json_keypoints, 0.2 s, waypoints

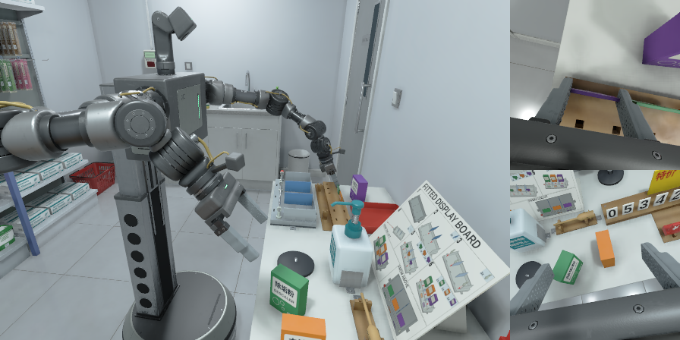R 472 -550 291, 70 0 -72, 0 -100 0, 110. L 731 349 19, 45 3 -89, 5 -100 0, 56. Base. Camera 544 -998 607, -15 91 -38, 99 17 1
{"right": {"points": [388.9, -550.7, 376.8, 472.2, -485.2, 290.7, 472.7, -615.2, 290.6]}, "left": {"points": [676.8, 346.0, 125.5, 733.2, 311.3, 18.6, 729.6, 386.8, 18.8]}, "base": [0.0, 0.0, 0.000]}

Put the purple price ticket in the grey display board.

{"right": {"points": [388.9, -550.6, 376.8, 472.2, -485.2, 290.8, 472.8, -615.2, 290.6]}, "left": {"points": [676.7, 345.7, 125.6, 733.1, 314.1, 18.7, 729.6, 383.5, 18.9]}}
